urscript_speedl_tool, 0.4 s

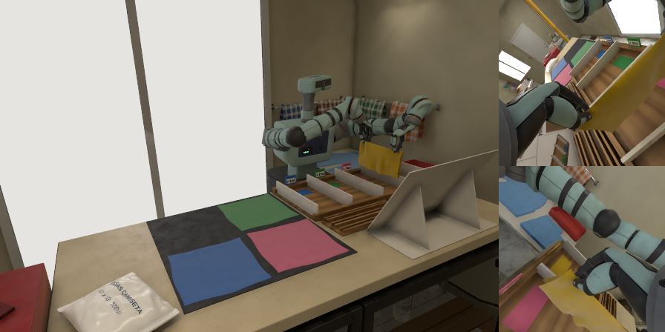R 525 401 1547, 0 100 -1, 91 0 41, 0, tips 12 36 103, 17 47 104, 4 47 104. L 606 401 1368, 0 100 0, 91 0 41, 0, tips 14 -36 103, 18 -48 105, 4 -46 104. Base. Camera 589, -2 31 95, 100 5 0

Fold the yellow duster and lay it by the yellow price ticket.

speedl(in_tool([0.000, 0.000, 0.000, 0.00, 0.00, 0.00]), a=5) # right
rq_move(255) # right
set_thumb([0.000, 0.000, 0.000]) # right
set_index([0.000, 0.000, 0.000]) # right
set_middle([0.000, 0.000, 0.000]) # right
speedl(in_tool([0.000, 0.000, 0.000, 0.00, 0.00, 0.00]), a=5) # left
rq_move(255) # left
set_thumb([0.000, 0.000, 0.000]) # left
set_index([0.000, 0.000, 0.000]) # left
set_middle([0.000, 0.000, 0.000]) # left
set_base([0.000, 0.000, 0.000])
